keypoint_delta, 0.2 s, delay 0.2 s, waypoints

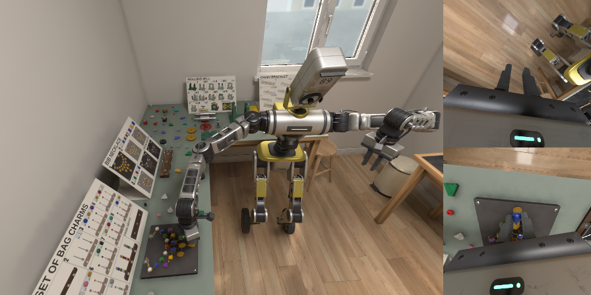R -128 805 411, 1 100 0, 39 0 -92, 18. L 575 560 578, -1 100 0, -47 -1 88, 24. Base. Camera 877, -1 63 78, 100 1 0

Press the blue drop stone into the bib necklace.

R499524498503500490496499508 L500500500499500500500500500 B500500500
